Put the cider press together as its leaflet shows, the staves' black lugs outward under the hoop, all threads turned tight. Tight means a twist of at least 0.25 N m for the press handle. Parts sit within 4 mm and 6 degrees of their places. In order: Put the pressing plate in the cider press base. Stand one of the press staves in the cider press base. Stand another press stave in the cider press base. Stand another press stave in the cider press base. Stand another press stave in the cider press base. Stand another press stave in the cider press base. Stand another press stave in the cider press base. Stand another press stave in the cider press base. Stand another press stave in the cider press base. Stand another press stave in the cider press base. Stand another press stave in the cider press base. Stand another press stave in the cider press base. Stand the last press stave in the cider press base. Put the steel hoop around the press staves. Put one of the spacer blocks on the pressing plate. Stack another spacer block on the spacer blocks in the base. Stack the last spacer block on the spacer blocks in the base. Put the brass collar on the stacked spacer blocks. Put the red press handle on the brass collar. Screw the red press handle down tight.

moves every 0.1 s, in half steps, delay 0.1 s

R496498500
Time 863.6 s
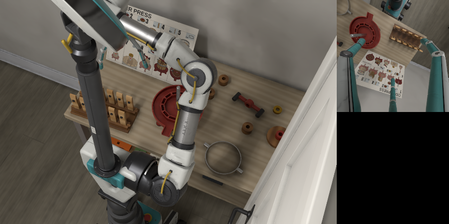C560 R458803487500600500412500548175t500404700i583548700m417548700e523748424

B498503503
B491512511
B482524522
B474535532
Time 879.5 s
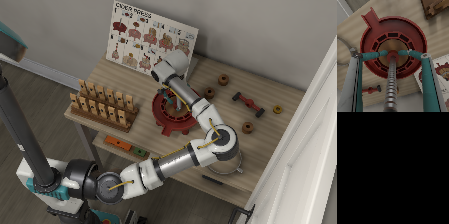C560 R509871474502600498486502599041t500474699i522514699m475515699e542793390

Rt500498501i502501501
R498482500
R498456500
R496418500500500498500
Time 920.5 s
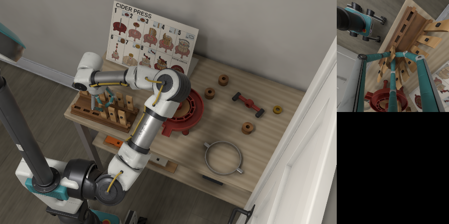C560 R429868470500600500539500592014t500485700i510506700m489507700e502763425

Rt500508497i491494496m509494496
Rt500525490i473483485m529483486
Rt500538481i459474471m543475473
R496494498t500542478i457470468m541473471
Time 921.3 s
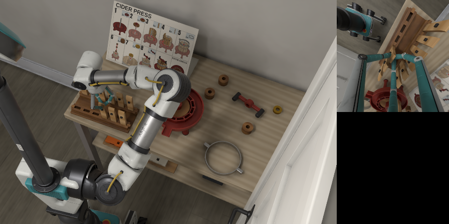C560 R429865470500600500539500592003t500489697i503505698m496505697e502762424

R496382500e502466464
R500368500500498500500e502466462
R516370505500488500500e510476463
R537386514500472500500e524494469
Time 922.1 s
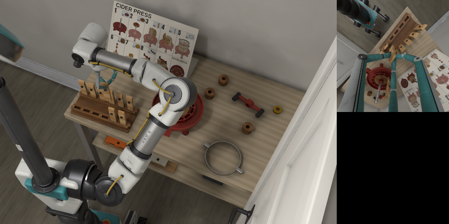C560 R440833475499600501514500599003t500489697i503505698m496505697e509758413

R633504554502404498500e564572494
R633506554502402498500e556568493
R633506554502402498500e548564495
R633506554502402498500e540558496
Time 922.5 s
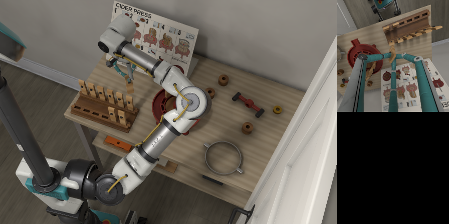C560 R462833484498600500460499592003t500489697i503505698m496505697e520770412

R631506554502402498500e532554500
R631506554502402500500e524548503
R631506554502402500500e516544509
R633506554502404498500e509540513
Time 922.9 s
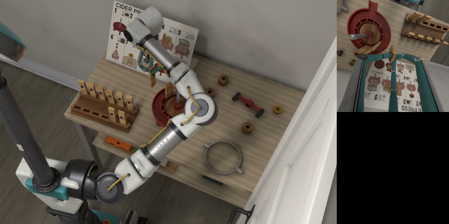C560 R485835494497600500417498555003t500489697i503505698m496505697e526779412

R634504546504402498500e507536514
R633504530502402498500e508532506
R628504499502402500500e519530491
R622506469502404500500e532530470
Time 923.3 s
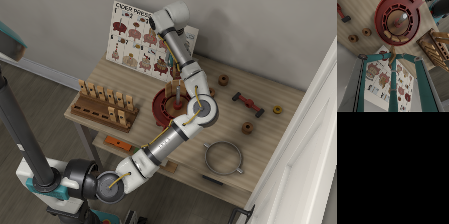C560 R506836502496600500400497509003t500489697i503505698m496505697e527785414

R600514440502406500500e545532447
R572524424502416498500
R534534430500440498500
R505538446
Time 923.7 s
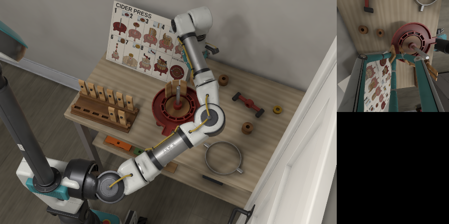C560 R527839495496600498414496450003t500489697i503505698m496505697e534790407

R490528469
hold
hold
R496498498
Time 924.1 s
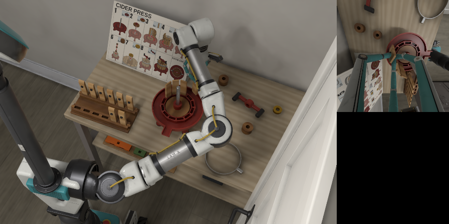C560 R528844488497600498421497438003t500489697i503505698m496505697e538794401

hold
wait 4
R488498491500498500500
R477502483500496498500
R469504476
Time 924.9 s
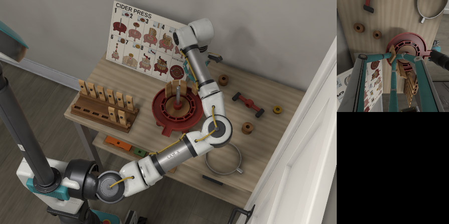C560 R528845488497600498421496438003t500489697i503505698m496505697e538794400

R467506476500496498500
R475506483
R483508489
R490508493
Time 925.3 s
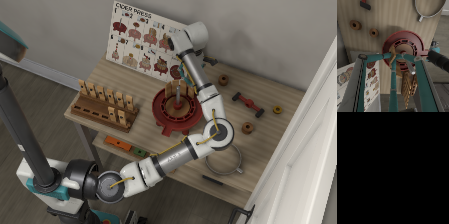C560 R523846485499600498423497437003t500489697i503505698m496505697e540795398

R494510496
R496512498
R498514498
hold
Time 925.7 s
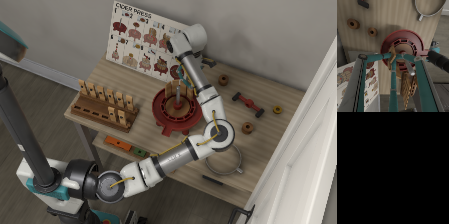C560 R522848484498600498423497437003t500489697i503505698m496505697e540795397

hold
hold
hold
R496506500
R496514500
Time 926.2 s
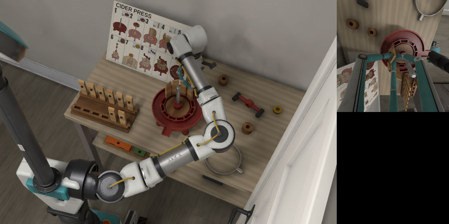C560 R523850484498600497423497437003t500489697i503505698m496505697e540796397

R496518498
R498516498t500530486i465477477m533478479e502502496
Rt500510496i487492494m512492495
R496502498t500499500i501500500m500500501
